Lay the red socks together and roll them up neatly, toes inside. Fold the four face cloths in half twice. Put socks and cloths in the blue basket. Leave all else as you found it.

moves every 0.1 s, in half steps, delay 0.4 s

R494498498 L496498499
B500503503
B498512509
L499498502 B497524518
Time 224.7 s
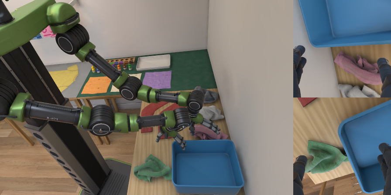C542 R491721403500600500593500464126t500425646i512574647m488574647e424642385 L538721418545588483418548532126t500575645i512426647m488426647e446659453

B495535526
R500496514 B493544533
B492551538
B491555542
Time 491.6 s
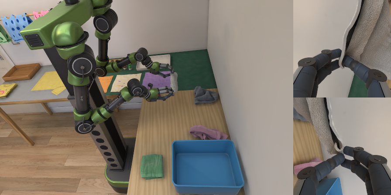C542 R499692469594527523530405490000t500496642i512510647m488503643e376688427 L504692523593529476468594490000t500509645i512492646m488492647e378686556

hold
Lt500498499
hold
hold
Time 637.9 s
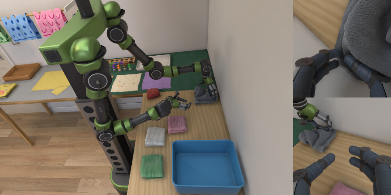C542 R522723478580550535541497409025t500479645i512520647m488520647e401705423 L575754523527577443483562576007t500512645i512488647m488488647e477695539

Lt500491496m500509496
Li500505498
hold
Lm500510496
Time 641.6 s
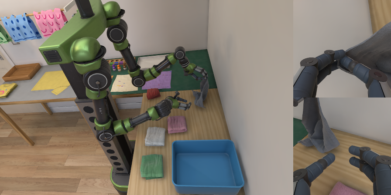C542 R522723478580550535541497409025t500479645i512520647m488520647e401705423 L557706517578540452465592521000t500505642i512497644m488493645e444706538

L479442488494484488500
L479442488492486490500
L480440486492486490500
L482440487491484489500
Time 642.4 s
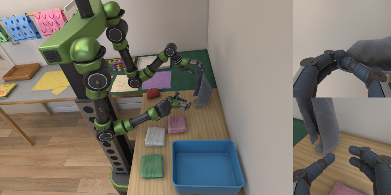C542 R522723478580550535541497409025t500479645i512520647m488520647e401705423 L551686513590526465475597506000t500505642i512497644m488493645e438707537

L485442487492486490500
L489460492496490492500
L491478496
hold
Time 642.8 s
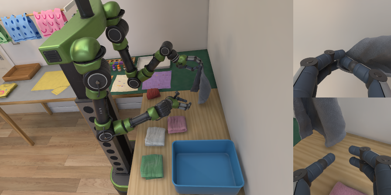C542 R522723478580550535541497409025t500479645i512520647m488520647e401705423 L548675511595518473481598499000t500505642i512497644m488493645e437707537

hold
hold
hold
hold
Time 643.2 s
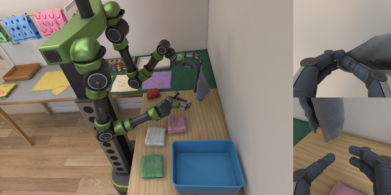C542 R522723478580550535541497409025t500479645i512520647m488520647e401705423 L547669509597514478485599496000t500505642i512497644m488493645e439707536

hold
hold
hold
hold
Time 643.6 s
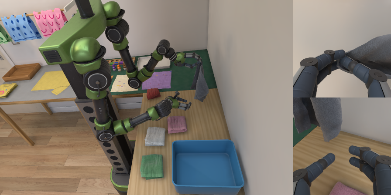C542 R522723478580550535541497409025t500479645i512520647m488520647e401705423 L546668509597514478485599496000t500505642i512497644m488493645e439707536

hold
hold
hold
hold
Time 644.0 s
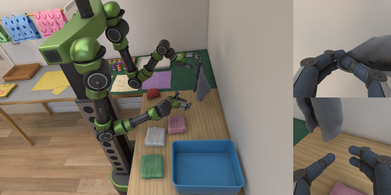C542 R522723478580550535541497409025t500479645i512520647m488520647e401705423 L546668509597514478485599496000t500505642i512497644m488493645e439707536

hold
hold
hold
hold
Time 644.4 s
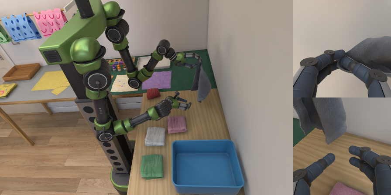C542 R522723478580550535541497409025t500479645i512520647m488520647e401705423 L546668509597514478485599496000t500505642i512497644m488493645e439707536

hold
hold
hold
hold
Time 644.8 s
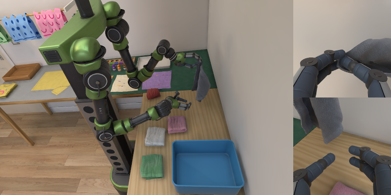C542 R522723478580550535541497409025t500479645i512520647m488520647e401705423 L546668509597514478485599496000t500505642i512497644m488493645e439707536

hold
hold
hold
hold
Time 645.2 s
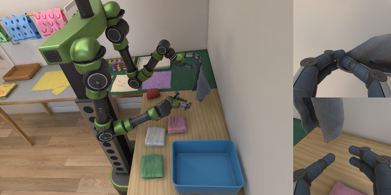C542 R522723478580550535541497409025t500479645i512520647m488520647e401705423 L546668509597514478485599496000t500505642i512497644m488493645e439707536

hold
hold
hold
hold
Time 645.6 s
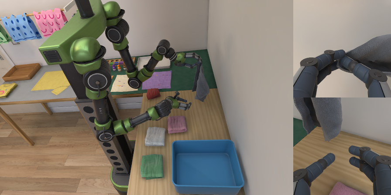C542 R522723478580550535541497409025t500479645i512520647m488520647e401705423 L546668509597514478485599496000t500505642i512497644m488493645e439707536

hold
hold
hold
hold
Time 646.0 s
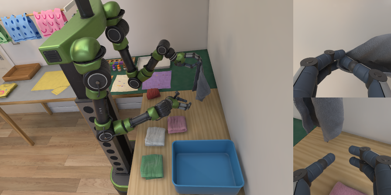C542 R522723478580550535541497409025t500479645i512520647m488520647e401705423 L546668509597514478485599496000t500505642i512497644m488493645e439707536

hold
hold
hold
hold
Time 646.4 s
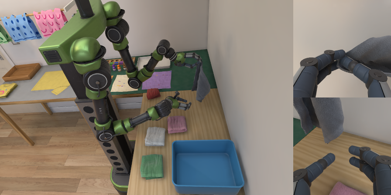C542 R522723478580550535541497409025t500479645i512520647m488520647e401705423 L546668509597514478485599496000t500505642i512497644m488493645e439707536

hold
hold
hold
hold
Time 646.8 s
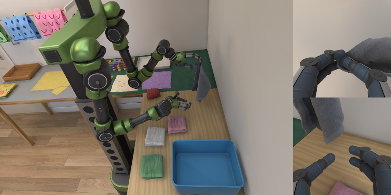C542 R522723478580550535541497409025t500479645i512520647m488520647e401705423 L546668509597514478485599496000t500505642i512497644m488493645e439707536

hold
hold
hold
hold
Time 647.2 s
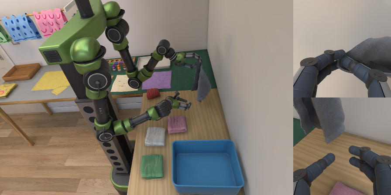C542 R522723478580550535541497409025t500479645i512520647m488520647e401705423 L546668509597514478485599496000t500505642i512497644m488493645e439707536

hold
hold
hold
R499502512 L498504499
